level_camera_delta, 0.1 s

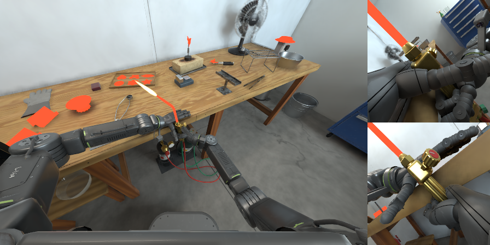R -68 518 358, -94 7 -34, -35 -22 91, 0, tips 20 54 91, 17 37 54, 4 35 55, -9 31 50, -18 30 47. L -27 502 419, 37 89 25, -72 45 -53, 81, tips 97 8 45, 23 -120 81, 4 -129 86, -15 -122 82, -33 -103 72. Base. Head 0 49. Camera 1240, 0 75 66, 100 0 0

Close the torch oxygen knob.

R499508500498500500500t501510492i500501498m500501500r499503498l500501496 L499518499501500498500t500500500i500500500m500500500r500499499l500501501 B500500500
